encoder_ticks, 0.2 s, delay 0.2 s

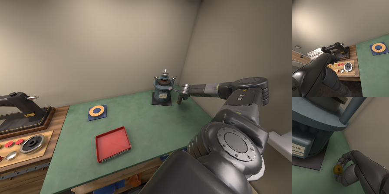R joints 95 95 -127 86 -134 46 -93, 306 -703 57, 0 0 -100, 39 -92 0, 25, tips 15 26 124, 24 67 125, 6 65 126, -10 43 56, -22 42 51. L joints 111 37 -85 95 -103 86 -123, 530 146 418, 0 0 -100, -100 0 0, 96, tips 15 12 123, 21 -106 124, 4 -106 125, -13 -107 122, -28 -104 102. Torso joints 348. Base. Head -44 40. Camera 57 -62 648, 54 -53 -65, -69 -72 1
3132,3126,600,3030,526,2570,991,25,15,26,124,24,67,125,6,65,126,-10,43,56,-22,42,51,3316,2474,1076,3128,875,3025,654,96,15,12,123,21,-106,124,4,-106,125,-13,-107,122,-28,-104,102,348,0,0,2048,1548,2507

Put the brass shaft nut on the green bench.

3067,3064,557,2984,502,2507,1109,10,16,40,120,23,59,123,6,58,123,-10,43,56,-21,42,51,3315,2475,1076,3129,874,3025,654,96,15,12,123,21,-106,124,4,-106,125,-13,-107,122,-28,-104,102,348,0,0,2048,1548,2506
